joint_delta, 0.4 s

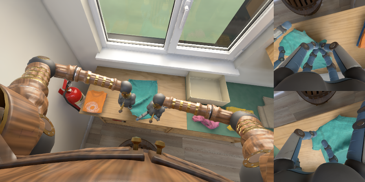R joints 50 47 -126 106 38 -77 47, 426 -78 918, 0 0 -100, 87 50 0, 30, tips 0 -25 179, 144 0 160, 0 24 179, -146 0 157. L joints 45 67 -131 113 49 -67 29, 449 137 973, 0 1 -100, -54 84 1, 4, tips 0 12 179, 11 -3 179, 1 -11 179, -14 0 179. Torso joints 669. Base. Camera 101 10 1895, 46 7 -88, 15 -99 0

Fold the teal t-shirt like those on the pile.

R492491501487495504501499t500500500i502500498m500500500r500500500 L500500500500500500500496t500472481i463503472m499538470r538500472 B500500500
